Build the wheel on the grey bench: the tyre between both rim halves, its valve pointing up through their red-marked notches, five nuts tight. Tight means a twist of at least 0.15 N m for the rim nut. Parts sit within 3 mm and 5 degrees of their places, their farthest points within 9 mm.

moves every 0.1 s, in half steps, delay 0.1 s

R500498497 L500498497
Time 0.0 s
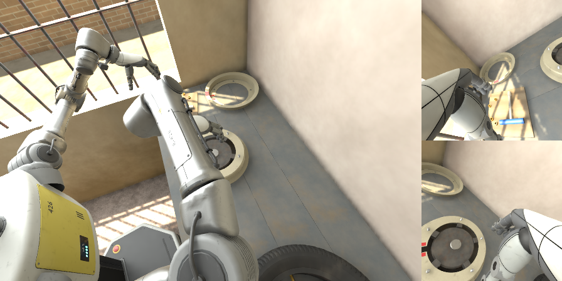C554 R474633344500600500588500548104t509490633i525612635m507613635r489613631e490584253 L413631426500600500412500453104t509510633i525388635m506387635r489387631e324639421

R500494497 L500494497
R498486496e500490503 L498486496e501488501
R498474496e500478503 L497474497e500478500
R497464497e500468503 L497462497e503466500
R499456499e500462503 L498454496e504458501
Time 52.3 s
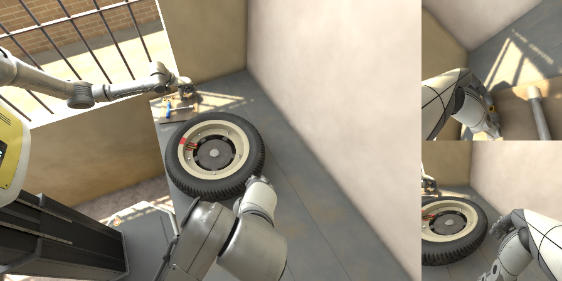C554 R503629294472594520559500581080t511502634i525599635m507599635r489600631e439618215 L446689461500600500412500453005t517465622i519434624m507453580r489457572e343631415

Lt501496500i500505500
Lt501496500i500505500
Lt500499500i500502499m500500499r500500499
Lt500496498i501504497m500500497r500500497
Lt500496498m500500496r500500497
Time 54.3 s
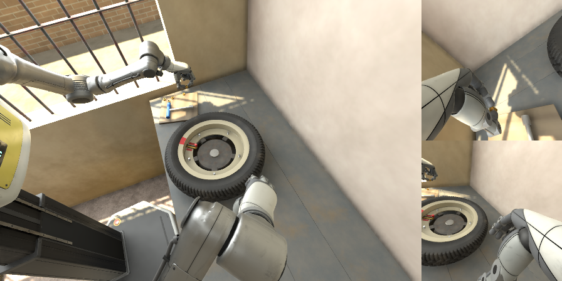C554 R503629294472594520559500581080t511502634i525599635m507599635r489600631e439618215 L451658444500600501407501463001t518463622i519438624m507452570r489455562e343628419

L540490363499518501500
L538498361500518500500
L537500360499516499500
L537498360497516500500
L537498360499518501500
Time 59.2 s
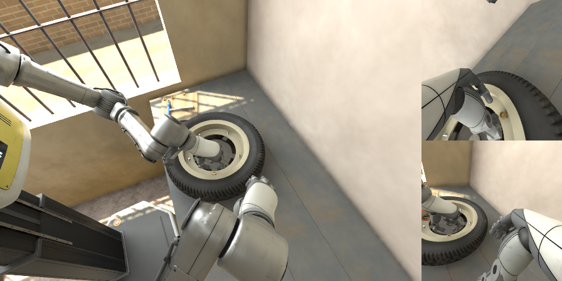C554 R503629294472594520559500581080t511502634i525599635m507599635r489600631e439618215 L479658341500600501400500504011t517468622i518429624m507453578r489457570e386627395

L462472609507476501500m500500503e461498554
L454490632507472501500i500501500e446502559
L453496636507470501500e441500558
L453500636509468502500e443498553
L454500635509470502500e444494552
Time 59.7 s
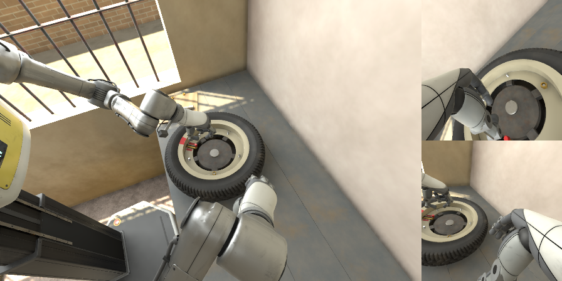C554 R503629294472594520559500581080t511502634i525599635m507599635r489600631e439618215 L469656373499600506402500480011t517468622i518430624m507453580r489457571e371627410

L454500635509470502500e445490550
L453500636510470504500e448486547
L453500636510470504500e452484543
L454498635509470502500e455482540
L454500635507470504500e459480538
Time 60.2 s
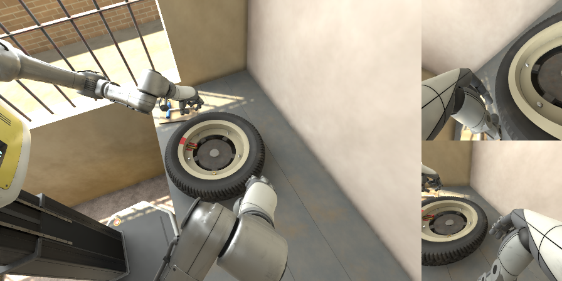C554 R503629294472594520559500581080t511502634i525599635m507599635r489600631e439618215 L456656414493599513413500451011t517468622i518430624m507453580r489457571e356623423

L454500632507470504500e463478537
L454498632509470505500e469478534
L454498635509470505500e473476532
L456502631506470505500e479476529
L458508625506470505500e484478523
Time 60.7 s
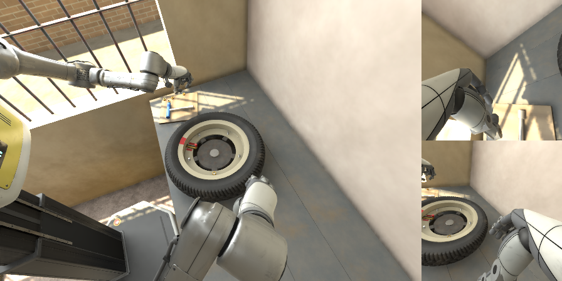C554 R503629294473594520559500581080t511502634i525599635m507599635r489600631e439618215 L444657450484598515430499428011t517468622i518430624m507453580r489456571e346617432

L464530603506476503500
L472554578504480501500
L478572553503484503500
L483576536501488501500
L488562525501492499500
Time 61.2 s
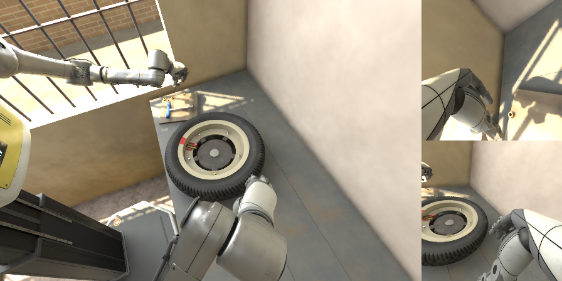C554 R503629294473594520559500581080t511502634i525599635m507599635r489600631e439618215 L437673468479597513443499418011t517468622i518430624m507453580r489456571e345617432

L491546516501494499500
L493524507
L497506500
hold
hold
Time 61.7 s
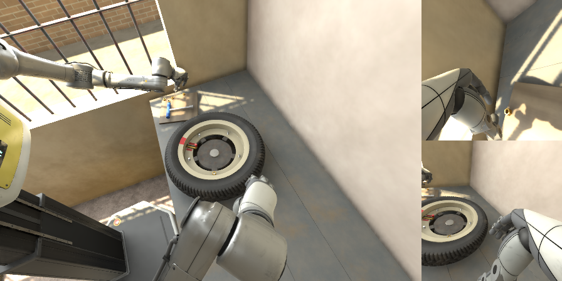C554 R503629294472594520559500581080t511502634i525599635m507599635r489600631e439618215 L437678470479597513445500417011t517468622i518430624m507453580r489456571e345619430

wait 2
L500498497
L501500496
hold
L499498499
hold
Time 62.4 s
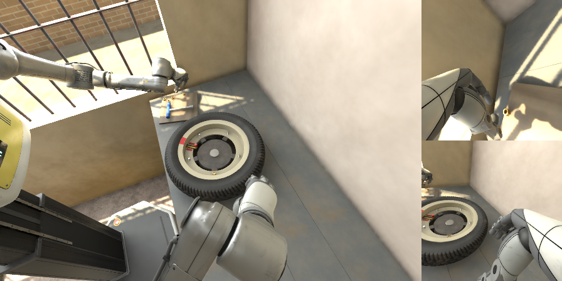C554 R503629294472594520559500581080t511502634i525599635m507599635r489600631e439618215 L437678470480597513445500417011t517468622i518430624m507453580r489456571e345619430

hold
L499512499
L501528499e510504495
L501534499e512504492
L501532499e512506490
L499528499e509508490
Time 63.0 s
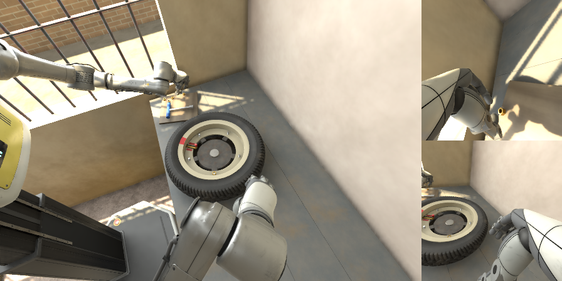C554 R503629294473594520559500581080t511502634i525599635m507599635r489600631e439618215 L438685469479597513445500417011t517468622i518430624m507453580r489456571e347620428

L497522497e507506493
L497512497
hold
hold
Lt500498500i500502500
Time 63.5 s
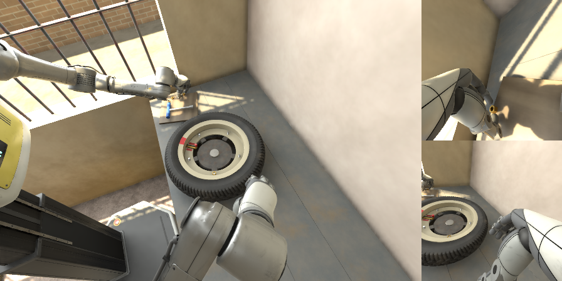C554 R503629294472594520559500581080t511502634i525599635m507599635r489600631e439618215 L438688469480597513445500417011t517468622i518430624m507453580r489456571e347621427

Lt501495500i501505500
hold
Lt501495500i501505500
Lt501495500i500505500
Lt501495500i500505500
Lt500499499i500502499
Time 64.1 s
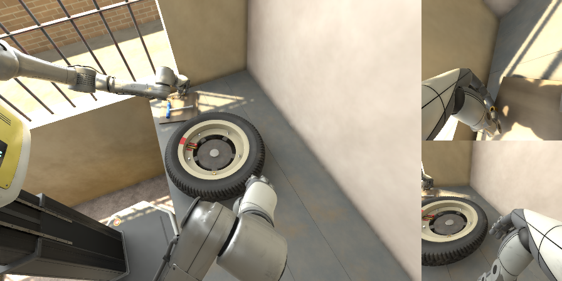C554 R503629294472594520559500581080t511502634i525599635m507599635r489600631e439618215 L438688469480597513445500417001t518462623i519436624m507453580r489456571e347621427

Lt500496498i501504497m500500498r500500498
Lt500496498i501505497m500500496r500500497
Lt500495499r500500497
Lt500495499m500500497r500500497
Lt500495499m500500497r500500497
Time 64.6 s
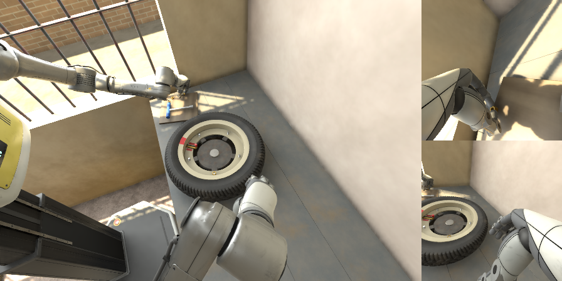C554 R503629294472594520559500581080t511502634i525599635m507599635r489600631e439618215 L438688469480597513445500417000t518461622i519437623m507453576r489456567e347621427

Lt500495499m500500497r500500497
Lt500495498m500500497r500499497
L499490501t500495498m500500497
L499478499
L500464494500504500500t500496499m500499498r500499498
